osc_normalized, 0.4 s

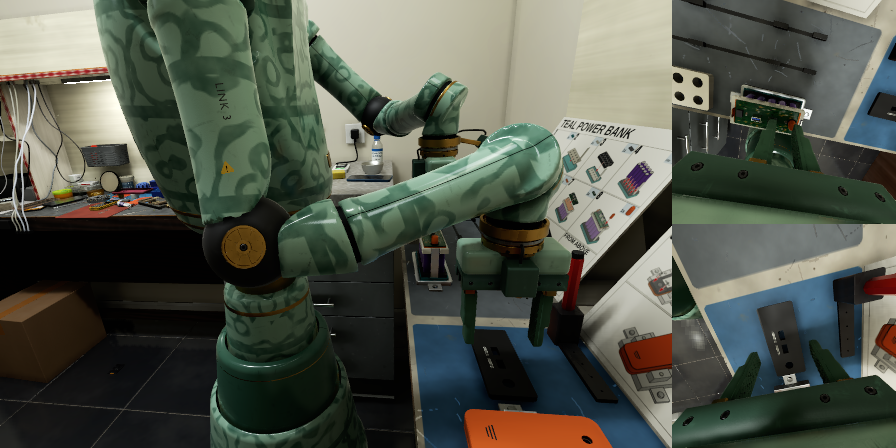R 360 -275 50, 1 0 -100, 99 -13 1, 68. L 341 -25 115, 1 0 -100, -13 -99 0, 22. Base. Camera 173 -648 338, -3 94 -33, 100 1 -6

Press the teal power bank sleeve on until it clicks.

[0.000, 0.000, 0.000, 0.000, 0.000, 0.000, -0.24, 0.271, 0.484, -0.006, -0.002, -0.003, 0.001, 0.35, 0.000, 0.000, 0.000]
